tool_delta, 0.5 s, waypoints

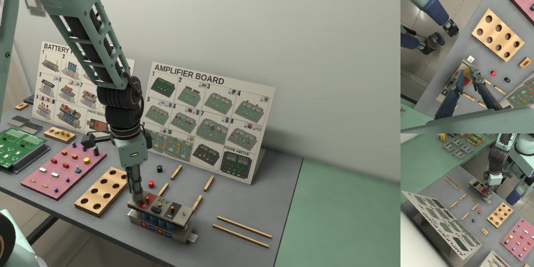R -154 567 527, 0 100 0, -45 0 89, 20. Base. Camera 675, 1 59 80, 100 -2 0

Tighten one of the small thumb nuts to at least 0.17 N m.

R500499500501500629490 B500500500
